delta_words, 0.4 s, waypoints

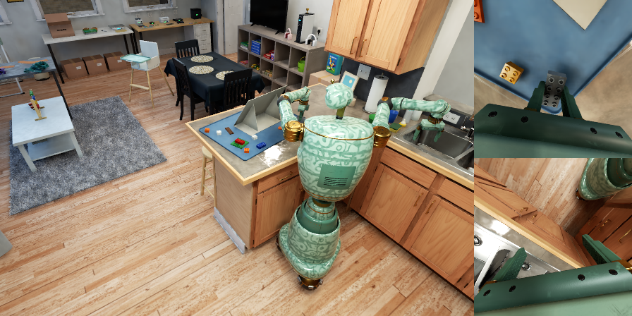R 1150 918 1417, 0 100 0, -99 0 12, 110. L 506 1050 1919, 0 100 0, 43 0 90, 31. Base. Camera 1098, 0 60 80, 100 0 0

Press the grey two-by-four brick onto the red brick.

R left 1 up 1 tipaway 0 L left 130 up 28 near 81 cw 3 close 10 B500500500
